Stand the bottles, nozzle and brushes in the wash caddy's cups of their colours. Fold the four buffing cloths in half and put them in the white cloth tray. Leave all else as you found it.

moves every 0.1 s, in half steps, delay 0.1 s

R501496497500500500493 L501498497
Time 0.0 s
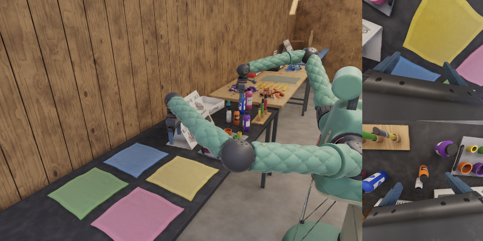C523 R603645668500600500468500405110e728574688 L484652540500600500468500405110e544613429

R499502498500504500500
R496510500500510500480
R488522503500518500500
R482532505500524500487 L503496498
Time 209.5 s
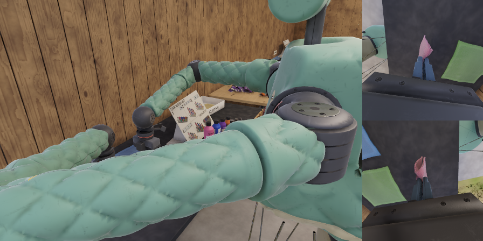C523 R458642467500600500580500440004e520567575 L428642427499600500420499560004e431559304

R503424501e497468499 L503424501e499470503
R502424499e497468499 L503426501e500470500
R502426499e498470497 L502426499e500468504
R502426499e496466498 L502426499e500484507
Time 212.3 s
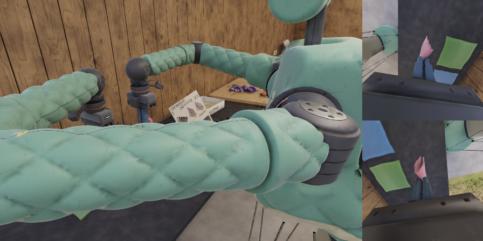C523 R458597467500600500580500440004e522543576 L428597427500600500420500560004e434537301

B499494500
B498491500
B497488500
B497485500
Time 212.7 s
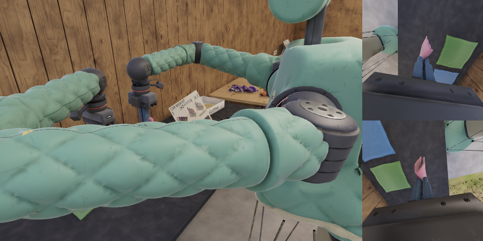C523 R459597469500600500580500440004e523543578 L429597429500600500420500560004e435537303

B497482500
B496478500
B495475500
B494472500
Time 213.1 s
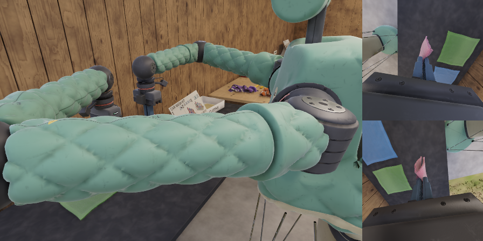C523 R463597477500600500580500440004e526543584 L433597436500600500420500560004e439537310

B494469500
B494467500
B493464500
R504498502 B492461500
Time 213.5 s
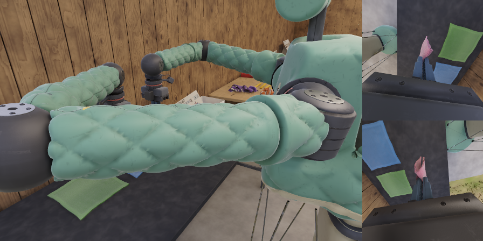C523 R469597488500600500580500440004e533543595 L440597448500600500420500560004e445537321

B492458500
B492456500
B491453500
B490451500
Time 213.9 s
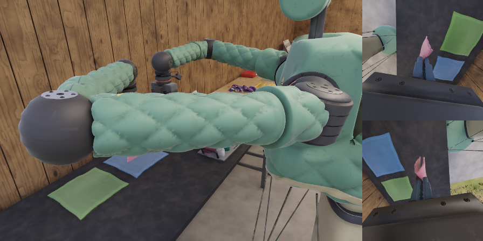C523 R478597504500600500580500440004e541543610 L448597464500600500420500560004e453537336

B490449500
B490446500
B489445500
B489444500
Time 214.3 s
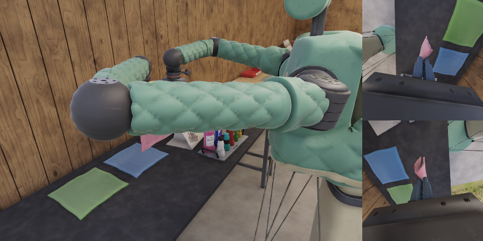C523 R489597523500600500580500440004e552543629 L459597483500600500420500560004e464537354

B489441500
B488438501
B488438500
B487436500
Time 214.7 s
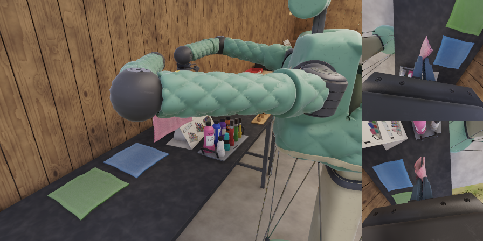C523 R501597544500600500580500440004e563543650 L471597504500600500420500559004e476537375

B487435500
B487434500
B487434500
B487432500
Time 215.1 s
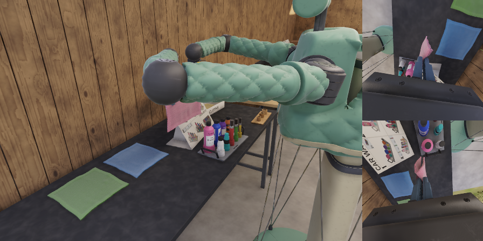C523 R515597569500600500580500440004e577543674 L485597528500600500420500560004e490537399

B487432500
B487430500
B486429501
B487431500
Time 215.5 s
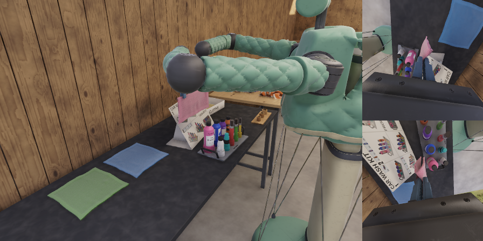C523 R529597594500600500580500440004e591543699 L499597553500600500420500559004e504537424

B486430500
B486431500
B486430500
B487430500
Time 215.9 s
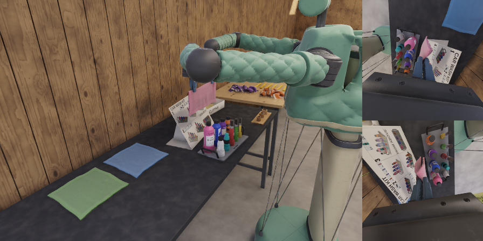C523 R543597619500600500580500440004e605543725 L513597579500600500420500559004e518537450

B487432500
B487432500
B487435500
B487434500
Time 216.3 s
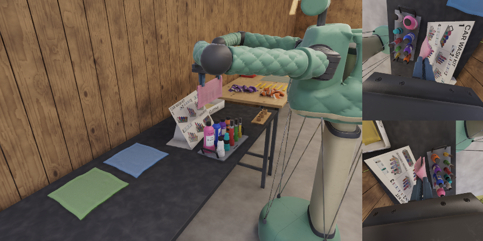C523 R557597645500600500580500440004e619543750 L528597605500600500420500559004e532537475

B488435500
B488437500
B488437500
B488438501
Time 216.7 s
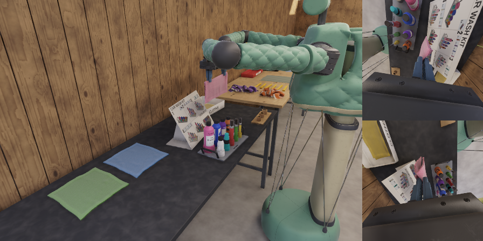C523 R571597668500600500580500440004e632543774 L541597628500600500420500559004e546537499

B488441501
B489444500
B489444500
B490447500
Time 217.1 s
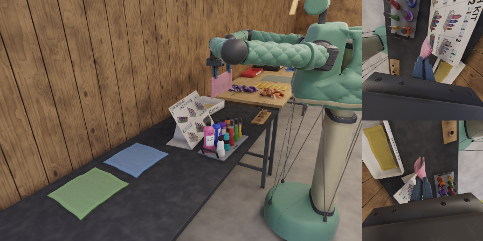C523 R583597690500600500580500441004e645543796 L553597650500600500419500559004e558537521

B490448500
B490450500
B491454500
B492456500
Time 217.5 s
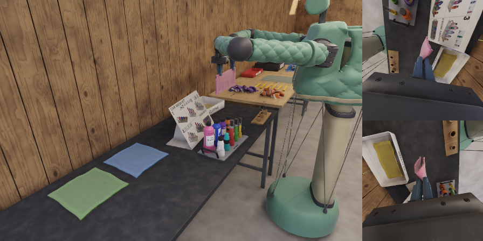C523 R593597709500600500580500441004e655543815 L563597669500600500419500559004e569537540

B492458500
B492462500
B493464500
B494466500
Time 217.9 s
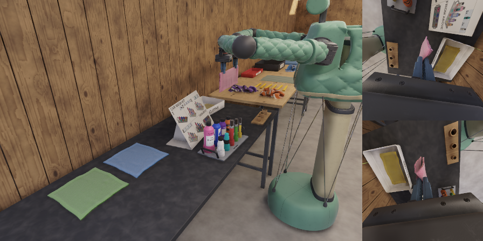C523 R602597724500600500580500441004e664543831 L572597684500600500419500559004e578537556

B494469500
B494473500
B495476500
B496477500
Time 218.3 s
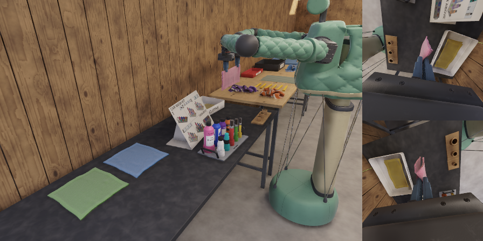C523 R608597735500600500580500440004e670543842 L578597695500600500419500559004e584537567

B496481500
B497484500
B498488500
B498491500
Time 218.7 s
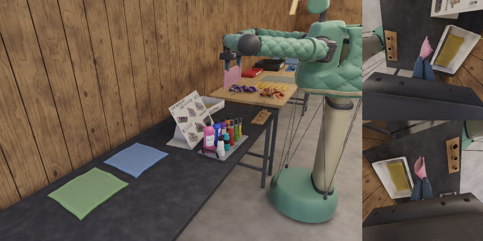C523 R612597742500600500580500440004e674543849 L582597701500600500419500559004e588537574

B499494500
hold
hold
hold
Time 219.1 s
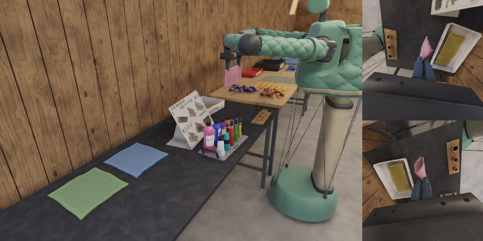C523 R613597744500600500580500441004e676543852 L583597703500600500419500559004e589537577

hold
hold
hold
R493498507 L493498507
R481500512501500502500 L480500513501500502500
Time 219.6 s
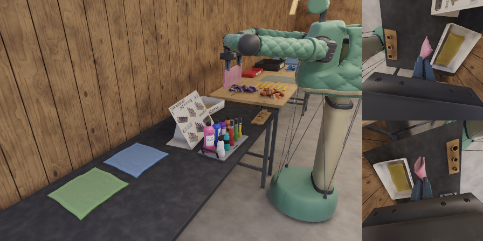C523 R612597743500600500580500440004e676543852 L583597703500600500419500559004e589537577

R468502520502500503500 L465502520502500503500
R455502526502502503500 L455502526502500503500
R443502534505502504500 L443502534503502505500
R432504538506502506500e486504490 L432502538504502507500e483510544
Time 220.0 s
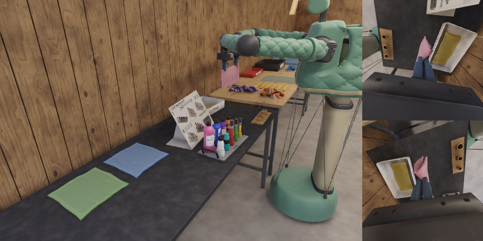C523 R606598747498600501580502440004e676544852 L576598707498600501420498559004e588538580

R429504540504502507500e485504491 L427504541504502507500e484504550
R429502540504502507500e484506489 L427502541504500507500
R430502542504500507500e484506489 L425502543504500507500
R430504542505500508500 L427502541505502508500
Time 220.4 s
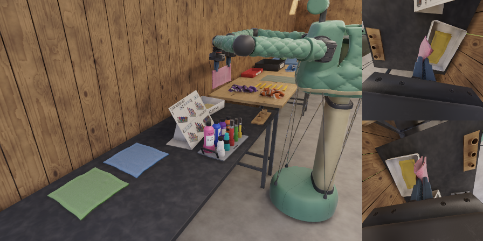C523 R591599755495600504579506439004e674544851 L561599715495600504420494560004e585538588

R429504540505502508500 L427504541505502508500
R426506540507502507500 L425506543505500508500
R429510540506502506500 L427512541504500507500e485522562
R429518540504502507500 L427518541504502507500e486522561
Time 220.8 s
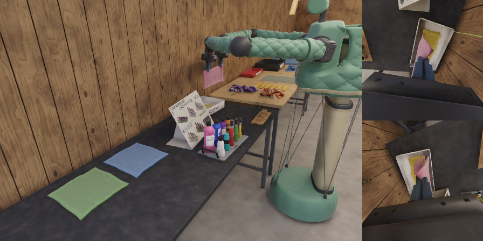C523 R575601764491599507579511439004e671545849 L545601724491599507421489561004e583541598

R432526538505502508500 L430526539507502507500e488524560
R438534537505502508500 L435534539505502508500
R443542534505502508500e473524479 L443542536505502508500
R448550533505502508500 L444550535505502508500
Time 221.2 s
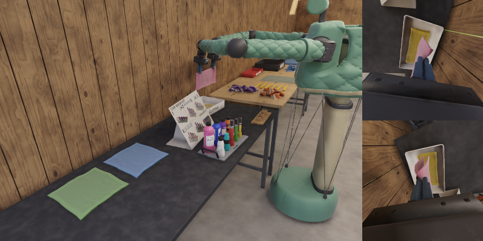C523 R561607772487599510578516439004e667548846 L530607733487599510423484561004e581544607

R453560527507502507500 L450560529507502507500
R460566523506504506500 L458568527506502506500
R464570522504504507500 L461570525504502507500e495552553
R467572523504502507500e484532486 L464572522504502507500e496550554
